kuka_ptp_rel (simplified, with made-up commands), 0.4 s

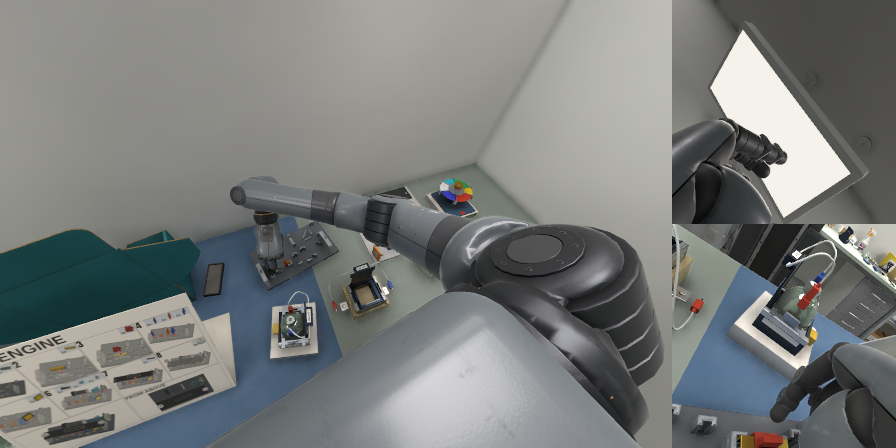R joints 46 20 -50 63 83 -98 -111, 496 -66 911, -3 0 -100, -89 45 3, 15, tips 16 25 123, 25 68 125, 6 44 74, -13 40 66. L joints 26 32 40 135 -141 19 -77, 368 298 1714, 26 -60 76, -39 -78 -48, 96, tips 17 13 122, 29 -106 123, 6 -107 125, -18 -107 121. Torso joints 831. Base. Head -30 54. Camera 114 -36 1576, 51 -29 -81, -50 -87 0

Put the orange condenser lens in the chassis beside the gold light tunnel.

R: PTP_REL {A1 -1.43, A2 4.86, A3 3.19, A4 10.45, A5 2.04, A6 -3.51, A7 5.65}
R: GRIP(15.5)
L: PTP_REL {A1 0.11, A2 -0.07, A3 -0.03, A4 0.12, A5 -0.09, A6 0.15, A7 0.00}
